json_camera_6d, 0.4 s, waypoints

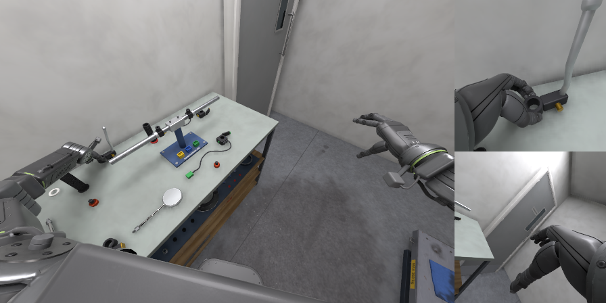R 366 -38 419, -5 1 100, -5 -100 0, 81, tips 13 -10 103, 18 89 104, 3 90 105, -11 90 102, -24 88 86. L -624 33 746, 12 37 92, 94 27 -23, 29, tips 13 -17 105, 21 -58 105, 6 -59 105, -8 -34 48, -18 -34 43. Base. Head 11 50. Camera 631, 0 -64 -76
{"right": {"position": [0.366, -0.038, 0.419], "rotation": [-0.997, 0.054, -0.047, -0.055, -0.999, 0.003], "gripper": 0.081, "thumb": [0.013, -0.010, 0.103], "index": [0.018, 0.089, 0.104], "middle": [0.003, 0.090, 0.105], "ring": [-0.011, 0.090, 0.102], "little": [-0.024, 0.088, 0.086]}, "left": {"position": [-0.624, 0.033, 0.746], "rotation": [0.334, -0.890, 0.311, 0.935, 0.272, -0.226], "gripper": 0.029, "thumb": [0.013, -0.017, 0.105], "index": [0.021, -0.058, 0.105], "middle": [0.006, -0.059, 0.105], "ring": [-0.008, -0.034, 0.048], "little": [-0.018, -0.034, 0.043]}, "base": [0.000, 0.000, 0.000], "head": [0.186, 0.868]}

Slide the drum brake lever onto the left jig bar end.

{"right": {"position": [0.366, -0.038, 0.419], "rotation": [-0.997, 0.054, -0.048, -0.054, -0.999, 0.002], "gripper": 0.081, "thumb": [0.013, -0.010, 0.103], "index": [0.018, 0.089, 0.104], "middle": [0.003, 0.090, 0.105], "ring": [-0.011, 0.090, 0.102], "little": [-0.024, 0.088, 0.086]}, "left": {"position": [-0.623, 0.022, 0.732], "rotation": [0.341, -0.890, 0.303, 0.932, 0.279, -0.230], "gripper": 0.013, "thumb": [0.017, -0.051, 0.092], "index": [0.018, -0.041, 0.099], "middle": [0.005, -0.042, 0.098], "ring": [-0.009, -0.035, 0.047], "little": [-0.018, -0.035, 0.042]}, "base": [0.000, 0.000, 0.000], "head": [0.186, 0.868]}
